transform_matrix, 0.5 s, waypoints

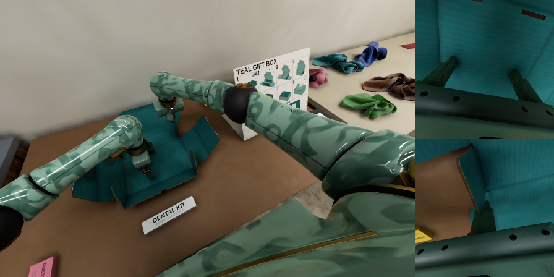R 670 -88 45, 20 -1 -98, -1 100 -1, 0. L 494 62 15, 0 -1 -100, 100 1 0, 100. Base. Head -25 52. Camera 156 -32 526, 56 -26 -79, -42 -91 0
right matrix: -0.980 -0.013 0.198 0.670 -0.016 1.000 -0.009 -0.088 -0.198 -0.012 -0.980 0.045; gripper: 0.000
left matrix: -0.014 1.000 0.000 0.494 1.000 0.014 -0.007 0.062 -0.007 0.000 -1.000 0.015; gripper: 0.100
base: 0.000 0.000 0.000
head: -0.435 0.908

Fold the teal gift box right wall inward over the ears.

right matrix: -0.981 -0.014 0.192 0.643 -0.015 1.000 -0.007 -0.091 -0.192 -0.010 -0.981 0.080
left matrix: -0.016 1.000 -0.002 0.494 1.000 0.016 -0.009 0.062 -0.009 -0.002 -1.000 0.000
head: -0.433 0.908
